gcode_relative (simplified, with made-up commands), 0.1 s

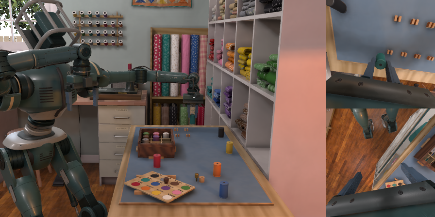R 350 -39 267, 0 0 -100, 0 100 0, 110. L 341 704 94, 0 0 -100, -79 -62 0, 28. Base. Camera 1464 -849 560, -64 74 -22, 75 66 1

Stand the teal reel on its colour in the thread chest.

T2 G91 G1 X5.5 Y-19.2 Z7.4 A0.0 B0.0 C0.2 S0.3
